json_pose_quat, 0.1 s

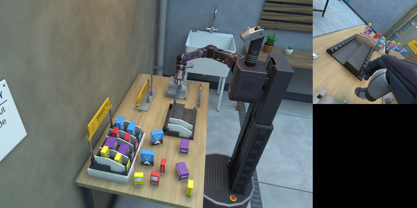R 441 -126 123, 0 8 -100, 0 100 8, 24, tips 13 21 104, 20 57 105, 5 58 105, -8 34 55, -17 33 50. Base. Camera 354 1283 965, 14 -80 -58, -98 -20 4
{"arm": {"position": [0.441, -0.126, 0.123], "rotation": [0.001, 0.002, -0.999, -0.039], "gripper": 0.024, "thumb": [0.013, 0.021, 0.104], "index": [0.020, 0.057, 0.105], "middle": [0.005, 0.058, 0.105], "ring": [-0.008, 0.034, 0.055], "little": [-0.017, 0.033, 0.050]}, "base": [0.000, 0.000, 0.000]}

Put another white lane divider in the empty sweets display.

{"arm": {"position": [0.453, -0.193, 0.120], "rotation": [0.000, -0.003, -0.999, -0.035], "index": [0.019, 0.057, 0.105], "middle": [0.006, 0.058, 0.105], "little": [-0.017, 0.032, 0.049]}}
